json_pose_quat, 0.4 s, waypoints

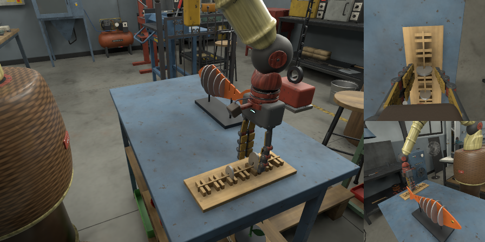R 687 -197 58, -1 1 -100, 15 -99 -1, 54. Base. Camera 375 -613 459, 23 84 -50, 96 -29 -3
{"arm": {"position": [0.687, -0.197, 0.058], "rotation": [0.005, -0.997, -0.074, 0.005], "gripper": 0.054}, "base": [0.000, 0.000, 0.000]}

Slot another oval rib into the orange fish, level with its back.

{"arm": {"position": [0.687, -0.198, 0.054], "rotation": [0.004, -0.997, -0.074, 0.003]}}
